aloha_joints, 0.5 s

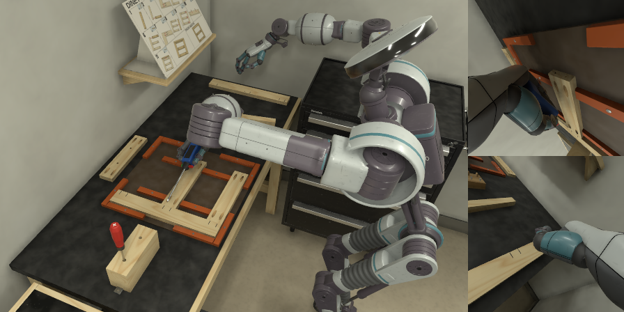R joints 109 81 -92 77 120 -47 -47, 713 -666 96, 6 3 -100, 87 48 7, 4, tips 65 104 98, 29 126 155, 6 131 155. L joints 121 6 -120 91 56 -106 37, 722 44 73, 0 96 -28, -87 14 48, 34, tips 28 -31 153, 28 -88 155, 6 -84 154. Torso joints 443. Base. Camera 154 1096 1154, 26 -70 -66, -93 -37 3
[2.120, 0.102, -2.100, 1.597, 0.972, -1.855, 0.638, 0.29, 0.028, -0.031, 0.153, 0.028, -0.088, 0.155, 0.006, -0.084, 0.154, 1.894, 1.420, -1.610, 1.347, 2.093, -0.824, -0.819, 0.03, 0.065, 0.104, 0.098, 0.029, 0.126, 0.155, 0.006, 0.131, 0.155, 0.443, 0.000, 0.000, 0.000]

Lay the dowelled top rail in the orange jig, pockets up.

[2.211, 0.168, -2.018, 1.669, 1.026, -1.843, 0.585, 0.16, 0.027, -0.066, 0.141, 0.029, -0.063, 0.148, 0.007, -0.071, 0.148, 1.943, 1.336, -1.691, 1.569, 1.776, -0.640, -0.353, 0.04, 0.064, 0.104, 0.098, 0.030, 0.130, 0.153, 0.006, 0.131, 0.154, 0.444, 0.000, -0.001, -0.003]
